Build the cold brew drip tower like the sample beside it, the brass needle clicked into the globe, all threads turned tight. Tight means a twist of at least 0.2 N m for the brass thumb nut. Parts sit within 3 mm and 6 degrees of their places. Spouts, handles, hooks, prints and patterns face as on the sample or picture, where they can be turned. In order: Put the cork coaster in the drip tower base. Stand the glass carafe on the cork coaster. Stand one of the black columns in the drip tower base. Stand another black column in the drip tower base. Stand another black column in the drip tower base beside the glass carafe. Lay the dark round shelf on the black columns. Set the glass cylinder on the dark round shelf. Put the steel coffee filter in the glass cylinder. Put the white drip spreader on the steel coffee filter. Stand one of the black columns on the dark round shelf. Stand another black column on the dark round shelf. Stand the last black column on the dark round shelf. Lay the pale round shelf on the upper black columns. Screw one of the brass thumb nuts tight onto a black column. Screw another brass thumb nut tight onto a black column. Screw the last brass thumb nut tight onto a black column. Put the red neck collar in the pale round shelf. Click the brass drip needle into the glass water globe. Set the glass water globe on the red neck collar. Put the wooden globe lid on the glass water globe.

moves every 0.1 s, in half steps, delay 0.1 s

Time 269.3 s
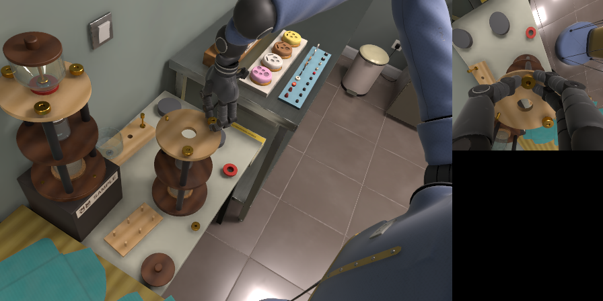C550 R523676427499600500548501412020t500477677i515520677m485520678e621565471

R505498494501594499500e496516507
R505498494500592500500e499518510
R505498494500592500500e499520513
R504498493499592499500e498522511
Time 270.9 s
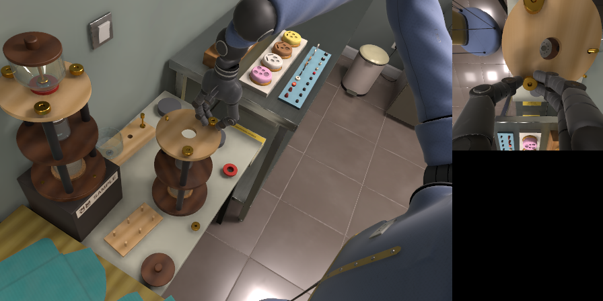C550 R524676425499600501417499556020t500480676i515520677m485525679e620566472

hold
hold
Rt500501500m500496499e500492494
R501498496500496500500t500501500m500499500e502484489
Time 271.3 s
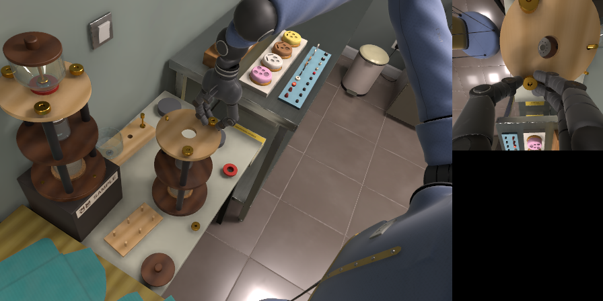C550 R524677425499600501418499557020t500480676i515520677m485525679e620566472

R501498496500494500500t500499500i500502500m500502500e502482489
R503498497500492500500t500497500i500503500m500503500e502484489
R503498497500474500500t500495500i500504500m500504500e502486491
R503498497500454500500t500493500i500506500m500504499
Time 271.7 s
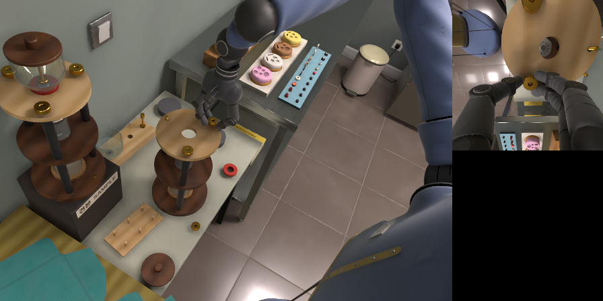C550 R524677425499600501416499554023t500479676i515522677m485528680e621562469

R503496500500450500500m500500499
R503498500500450500500t500496500i500502501m500498499
R503498500500450500500e501490493
R501496499501452499500
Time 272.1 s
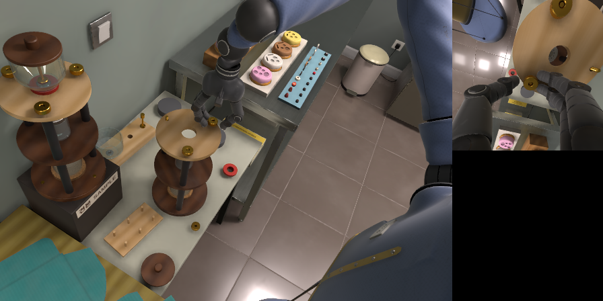C550 R525677425499600500401499515034t500472677i515527678m485529679e622559467

R501496499500452500500
R501498499500450500500m500499500e503510508
R501498501500450500500
R500498500500452500500
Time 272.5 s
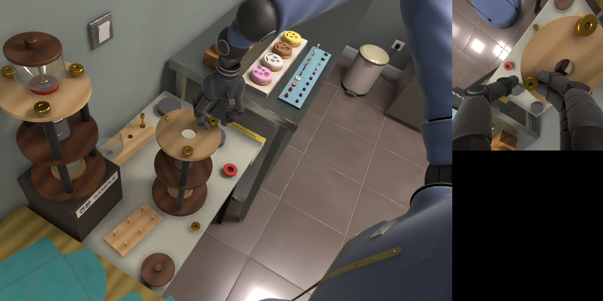C550 R525676426500600500402500481034t500471677i515527678m485528679e622558467

R501498499501452501500
R501498499501452501500
R501496499500452500500e498492493
R499496499501452499500
